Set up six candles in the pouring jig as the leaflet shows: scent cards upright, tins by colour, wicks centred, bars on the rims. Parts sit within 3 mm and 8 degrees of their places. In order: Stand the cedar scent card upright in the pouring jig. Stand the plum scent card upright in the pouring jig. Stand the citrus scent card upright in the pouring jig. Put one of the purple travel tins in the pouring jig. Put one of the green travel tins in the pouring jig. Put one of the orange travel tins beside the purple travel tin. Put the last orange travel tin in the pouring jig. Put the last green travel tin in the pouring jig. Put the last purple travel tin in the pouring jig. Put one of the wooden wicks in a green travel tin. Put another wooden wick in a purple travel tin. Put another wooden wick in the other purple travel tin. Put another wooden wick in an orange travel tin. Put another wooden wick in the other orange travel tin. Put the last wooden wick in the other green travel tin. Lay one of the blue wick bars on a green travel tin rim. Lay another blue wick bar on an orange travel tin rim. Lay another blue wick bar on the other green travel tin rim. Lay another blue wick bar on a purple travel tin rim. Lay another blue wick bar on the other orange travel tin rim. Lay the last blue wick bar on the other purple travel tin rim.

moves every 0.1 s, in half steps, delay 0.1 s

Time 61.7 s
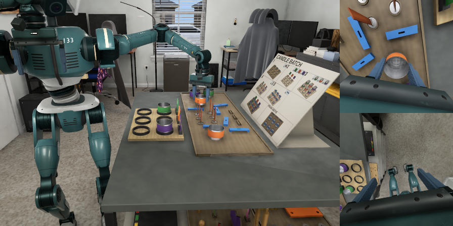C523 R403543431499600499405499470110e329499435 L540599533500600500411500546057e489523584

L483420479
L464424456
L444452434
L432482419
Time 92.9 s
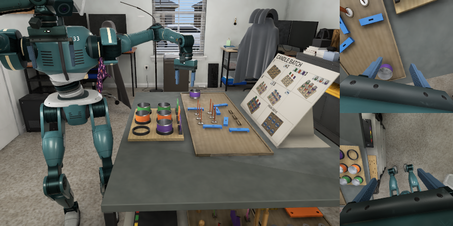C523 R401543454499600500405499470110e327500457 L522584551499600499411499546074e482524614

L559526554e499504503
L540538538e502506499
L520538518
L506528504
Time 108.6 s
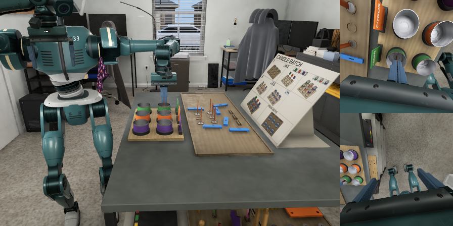C523 R401543454499600499405499470110e327500457 L495592503500600500400500495000e504538577

hold
L500502500500500500513
hold
L500500500
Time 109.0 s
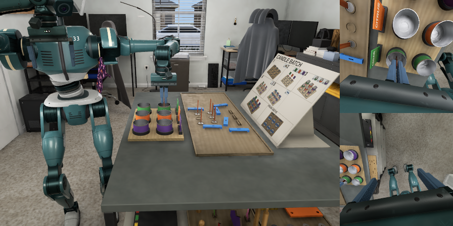C523 R401543454499600499405499470110e327500457 L494592503500600500400500495009e504538577

hold
L500496500
L500486500
L502472499
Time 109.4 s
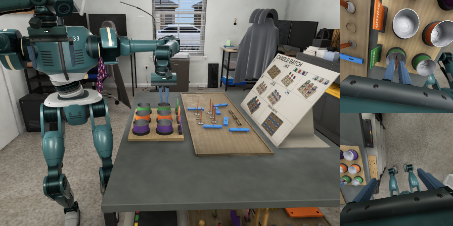C523 R401543454499600499405499470110e327500457 L494592503500600500400500495013e504538577

L510450494
L524438484500500500503
L551450465
Re500500500 L577470449500502500500e509512445
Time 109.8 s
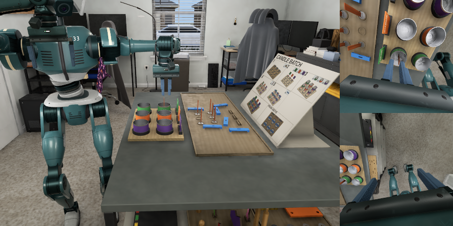C523 R401543454499600499405499470110e327500457 L498581501500600500400500495016e504538575

L589486442
L593492441499502498500
L593496441
L591498441
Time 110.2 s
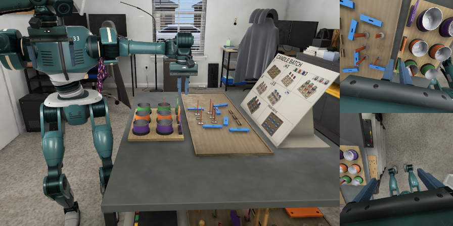C523 R401543454499600499405499470110e327500457 L517578489499600500400499496016e506541562

L579514448501502497500
L563532459
L540538476
L520536490
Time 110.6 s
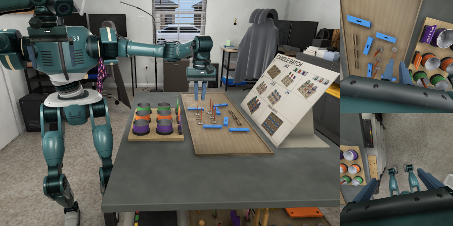C523 R401543454499600499405499470110e327500457 L532582479499600500400499497016e504543547

L506524498
hold
hold
hold
hold
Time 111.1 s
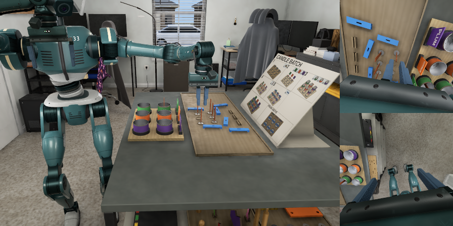C523 R401543454499600499405499470110e327500457 L533586478500600500400500497016e504545546

L499512498500498500500
L500524496
L500534496499498503500
L499538498
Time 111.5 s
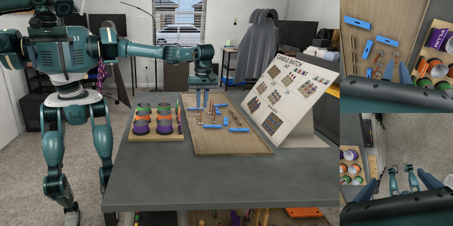C523 R401543454499600499405499470110e327500457 L534589478500600500400500496016e504545545

L498530501
L500520500
hold
L500502500
